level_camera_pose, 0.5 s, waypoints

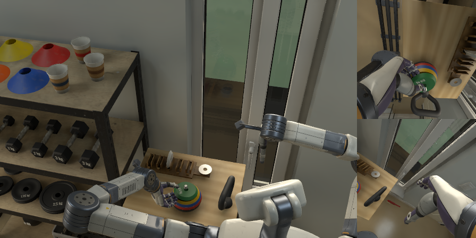R 274 1018 976, 0 100 0, 24 0 97, 96, tips 15 -12 123, 21 106 124, 4 106 125, -13 107 122, -28 104 102. L -51 1303 1016, 78 44 45, 38 -90 22, 29, tips 15 -26 124, 21 -70 125, 4 -70 126, -13 -69 122, -27 -69 109. Base. Camera 1408, -2 67 74, 100 3 0
R568755494500600500524500597096t500500500i500500500m500500500r500500500l500500500 L487826504578544545538410522029t500500500i500500500m500500500r500500500l500500500 B500500500

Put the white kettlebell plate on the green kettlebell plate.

L483825502578544545538410522024t500499500i500503500m500504499r500502500
